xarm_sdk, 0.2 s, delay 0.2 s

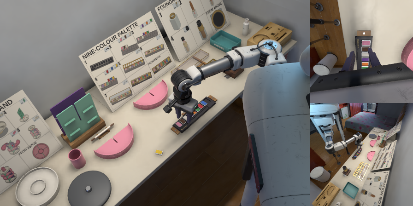R 463 378 837, 0 0 -100, 52 85 0, 39. Base. Camera -369 347 1909, 65 11 -75, 4 -99 -11
arm.set_servo_cartesian([463.5, 378.1, 837.4, 179.8, 0.0, 148.6])
arm.set_gripper_position(300)
base.move(0.0, 0.0, 0.0)

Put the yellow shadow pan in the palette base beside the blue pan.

arm.set_servo_cartesian([382.9, 440.8, 832.4, 179.8, -0.4, 157.8])
base.move(0.0, 0.1, 0.0)
